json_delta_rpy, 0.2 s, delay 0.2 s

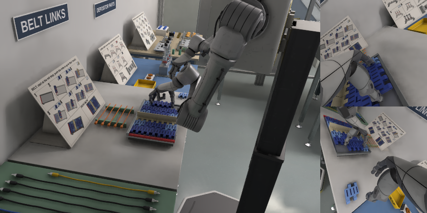R 453 -306 114, 0 0 -100, 64 77 0, 61, tips 12 12 134, 26 89 136, 7 89 135, -11 43 71. L 446 -66 59, 9 -5 -99, -96 -28 -7, 96, tips 9 6 133, 26 -107 136, 7 -105 135, -11 -47 60. Base. Camera -55 1087 729, 36 -80 -48, -90 -44 6

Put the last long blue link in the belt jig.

{"left": {"rotation": {"roll": -0.1, "pitch": -0.2, "yaw": 0.1}, "grip": 0.78}}
